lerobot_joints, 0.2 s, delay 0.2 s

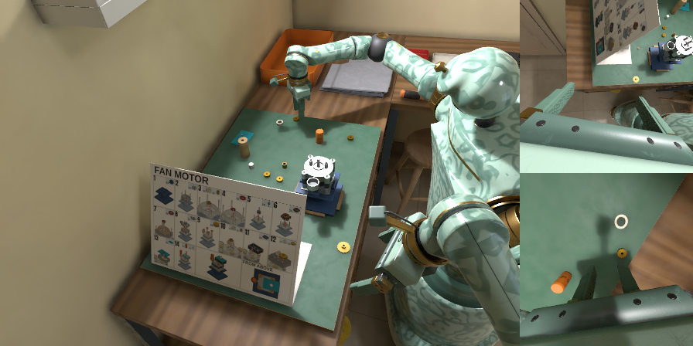R joints 113 62 -94 85 -124 114 -37, 561 -415 912, 0 1 -100, 39 -92 -1, 38. L joints 140 83 -75 122 -108 124 -26, 401 340 1135, 43 -26 -86, -50 -87 1, 110. Torso joints 202. Base. Camera 506 686 1728, 15 -68 -72, -99 -10 -11
{"right_j1.pos": 113.1, "right_j2.pos": 61.7, "right_j3.pos": -94.2, "right_j4.pos": 84.8, "right_j5.pos": -123.5, "right_j6.pos": 113.9, "right_j7.pos": -37.2, "right_grip.pos": 34, "left_j1.pos": 140.5, "left_j2.pos": 83.1, "left_j3.pos": -74.7, "left_j4.pos": 121.6, "left_j5.pos": -107.8, "left_j6.pos": 124.1, "left_j7.pos": -25.5, "left_grip.pos": 100, "t1.pos": 201.5, "forward.pos": 0.0, "left.pos": 0.0, "turn_left.pos": 0.0}

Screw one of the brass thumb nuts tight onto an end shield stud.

{"right_j1.pos": 109.1, "right_j2.pos": 60.5, "right_j3.pos": -94.3, "right_j4.pos": 77.6, "right_j5.pos": -122.9, "right_j6.pos": 109.3, "right_j7.pos": -39.0, "right_grip.pos": 34, "left_j1.pos": 140.5, "left_j2.pos": 83.1, "left_j3.pos": -74.7, "left_j4.pos": 121.6, "left_j5.pos": -107.8, "left_j6.pos": 124.1, "left_j7.pos": -25.5, "left_grip.pos": 100, "t1.pos": 201.6, "forward.pos": -0.1, "left.pos": 0.1, "turn_left.pos": 0.0}
